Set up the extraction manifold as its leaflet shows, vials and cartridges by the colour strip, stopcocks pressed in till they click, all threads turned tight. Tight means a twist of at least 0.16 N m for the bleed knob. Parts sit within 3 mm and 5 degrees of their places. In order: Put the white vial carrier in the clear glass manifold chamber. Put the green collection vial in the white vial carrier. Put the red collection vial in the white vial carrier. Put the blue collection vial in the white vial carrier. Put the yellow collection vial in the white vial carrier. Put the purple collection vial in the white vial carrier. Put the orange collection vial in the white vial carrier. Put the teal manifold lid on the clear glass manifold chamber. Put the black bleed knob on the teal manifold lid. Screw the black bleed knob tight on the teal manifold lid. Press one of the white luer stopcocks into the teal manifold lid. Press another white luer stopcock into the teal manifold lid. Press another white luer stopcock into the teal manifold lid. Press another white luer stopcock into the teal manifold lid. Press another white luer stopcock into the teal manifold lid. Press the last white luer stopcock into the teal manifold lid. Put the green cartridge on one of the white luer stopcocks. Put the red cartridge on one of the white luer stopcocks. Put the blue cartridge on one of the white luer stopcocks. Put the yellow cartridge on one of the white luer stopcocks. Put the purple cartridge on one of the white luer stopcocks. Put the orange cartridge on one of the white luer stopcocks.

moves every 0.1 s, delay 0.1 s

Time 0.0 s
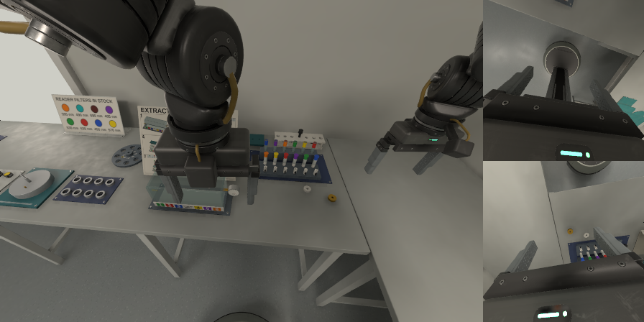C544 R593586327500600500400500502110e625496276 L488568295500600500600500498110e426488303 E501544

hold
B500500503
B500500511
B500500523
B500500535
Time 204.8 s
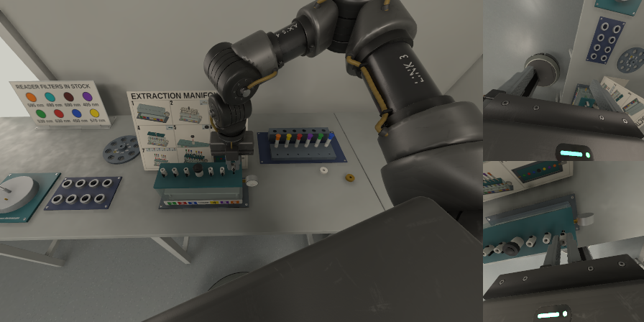C552 R494617333500600500600500501013e548523348 L368564280500600500504500600110e362493218 E479552

R500511500
R500511500
R500512500
R500511500
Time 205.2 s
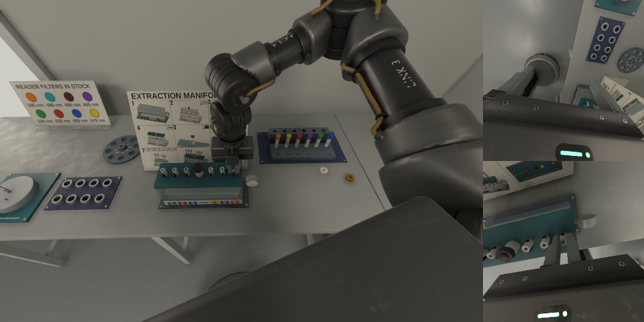C552 R494621333500600500600500501013e547526349 L368564280500600500504500600110e362493218 E479552

R500512500e496507501
R500514500e496506501
hold
R500510500
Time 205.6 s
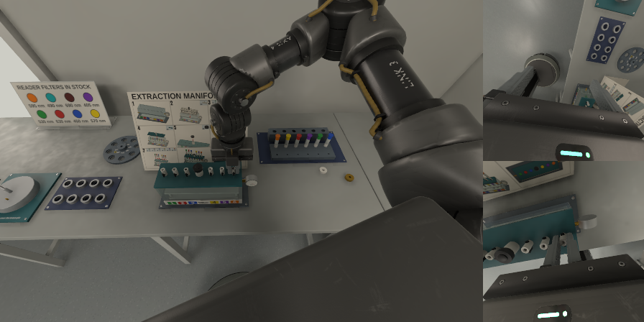C552 R494622334500600501600500501013e546527350 L368564280500600500504500600110e362493219 E479552

R500501500
R500497500
hold
hold
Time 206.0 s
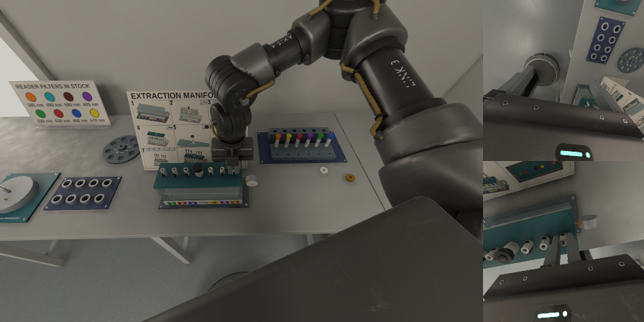C552 R494621333500600500600500502013e547526349 L368564279500600500504500600110e362493218 E479552

hold
hold
hold
hold
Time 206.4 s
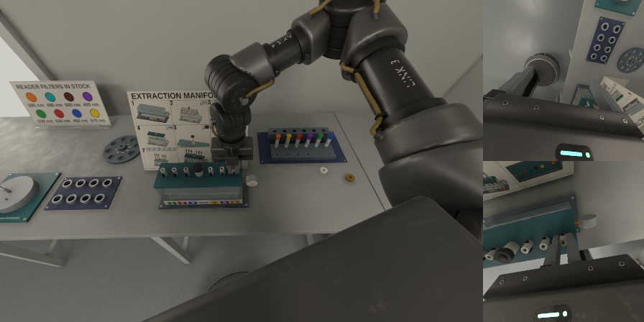C552 R494621333500600500600500501013e547526349 L368564280500600500504500600110e362493218 E479552

R501501500
R500502500500500501510
R500502499500500500506
hold
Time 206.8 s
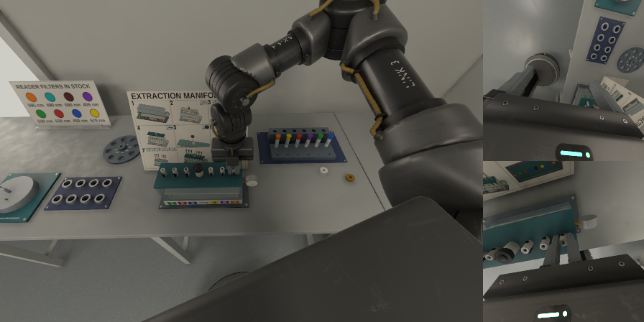C552 R494622333500600500600500501021e547526349 L368564280500600500504500600110e362493218 E479552

hold
R501498500
R501486500
R503474502500501500513
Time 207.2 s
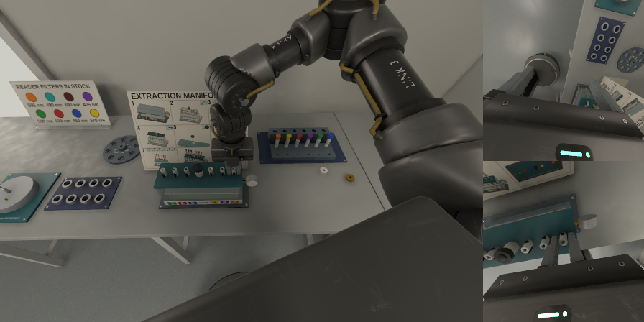C552 R494621333500600500600500502019e547526349 L368564280500600500504500600110e362493218 E479552

R516475510500503501500
R530485518500506500500
R530496518500512500500
R521500513500517500500
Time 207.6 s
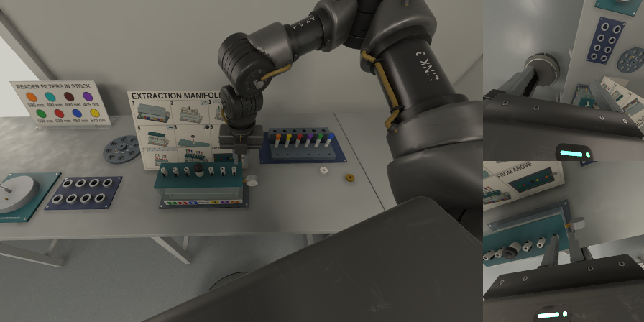C552 R502613338500600500600500496019e556521348 L368564280500600500504500600110e362493219 E479552

R520504513500520500500
R527505517500521500500e531505500
R536507522500521500500e538505498
R542507525500521500500
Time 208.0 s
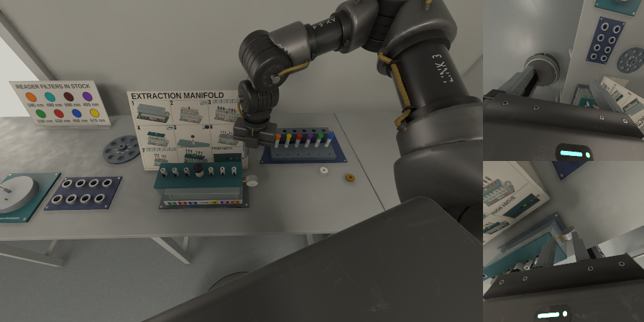C552 R511615343500600500595500469032e566523348 L368564280500600500504500600110e363493218 E479552

R544508527500520500500
R544508527500520500500
R543508527500521500500
R541508526500521499500
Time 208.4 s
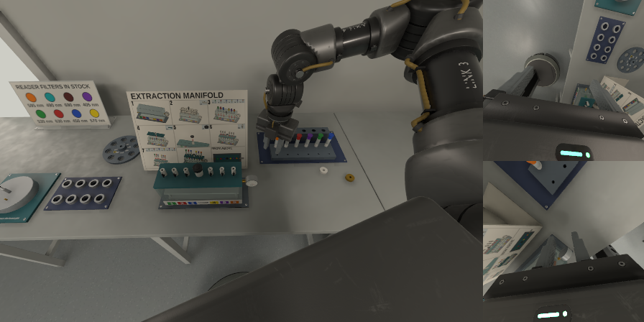C552 R528618354499600500583500444032e582526346 L368564279500600500504500600110e362493218 E479552

R542508526500521499500e532508491
R542508526500520500500e530507490
R543508526500520500500
R542508526500521500500
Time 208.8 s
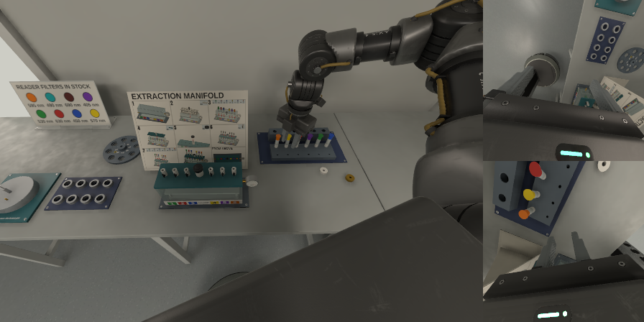C552 R544621364499600500564500423032e596530343 L368564280500600500504500600110e362493218 E479552

R542508526501521499500
R542507526501521499500
R542508526500520500500
R540507524500520500500
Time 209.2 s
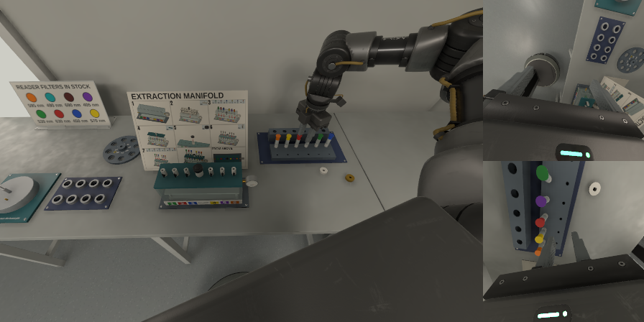C552 R561624374500600500539500408032e605535339 L368564280500600500504500600110e362493218 E479552

R532506519501520500500e509504495
R523504515501520499500
R521505514501517500500
R524507515500514500500
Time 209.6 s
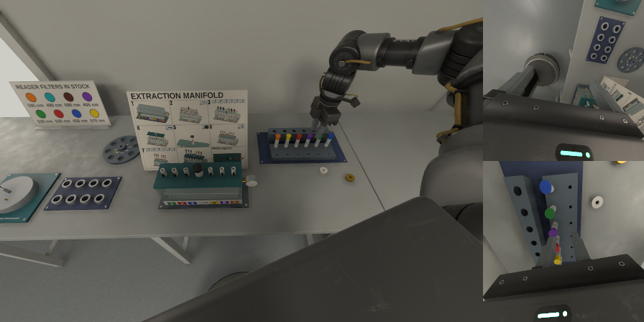C552 R573626381500600500513500401032e609537337 L368564280500600500504500600110e362493218 E479552

R524511514500509500500
R520513512500506499500
R511509507
hold
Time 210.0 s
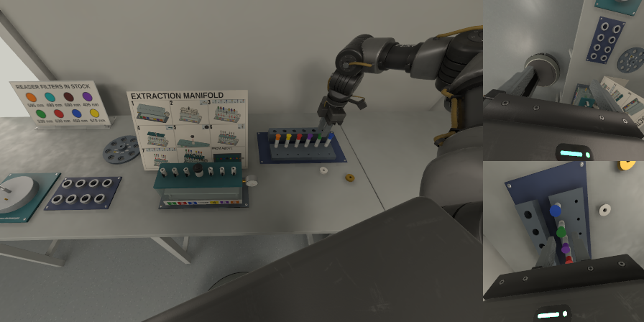C552 R582631386500600500501500400032e610540337 L368564280500600500504500600110e362493218 E479552

hold
hold
hold
hold
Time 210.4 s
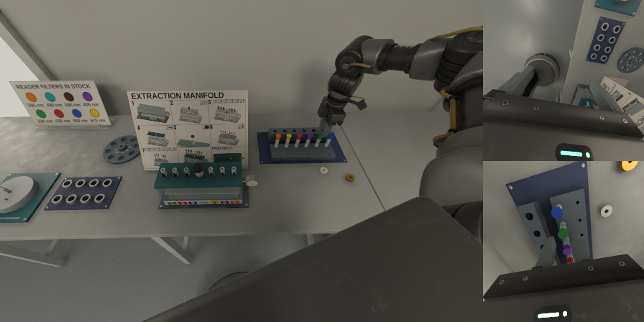C552 R582631387500600500501500400032e610540337 L368564280500600500504500600110e362493218 E479552

R501509500
R500518500500500501500
R500523500
R500522500
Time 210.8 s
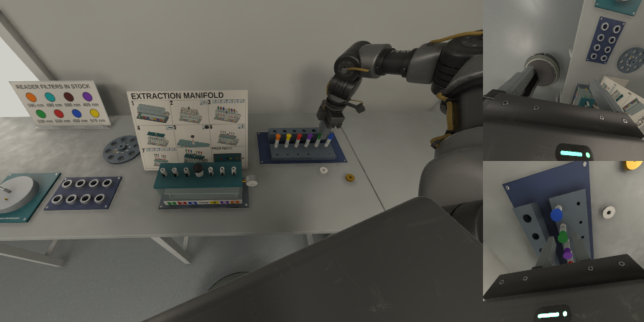C552 R582635387500600500501500400032e610542338 L368564280500600500504500600110e362493218 E479552

R500515500
hold
hold
R500499500500500500485
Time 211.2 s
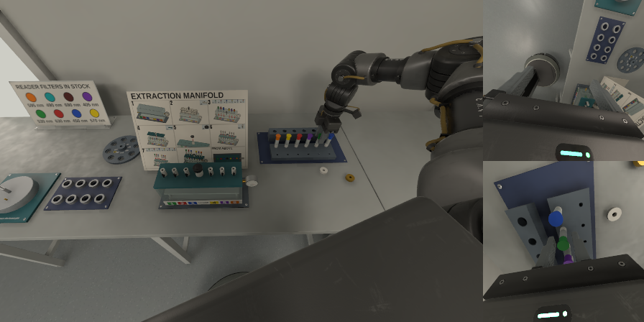C552 R582640387499600500501500400032e609545338 L368564280500600500504500600110e362493218 E479552

hold
hold
hold
R500499499500500500496
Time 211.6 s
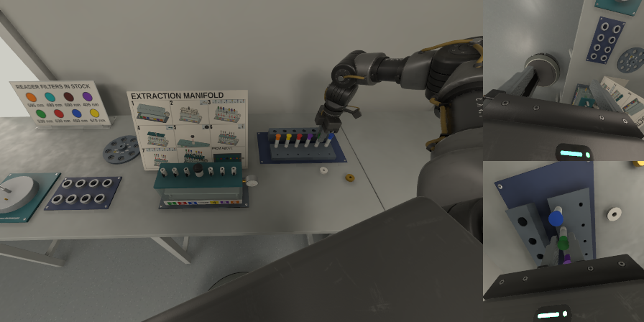C552 R582640387499600500501500400019e609545338 L368564280500600500504500600110e362493218 E479552

R500492499
R500482500
R500466500e504480495
R499452500e503472494
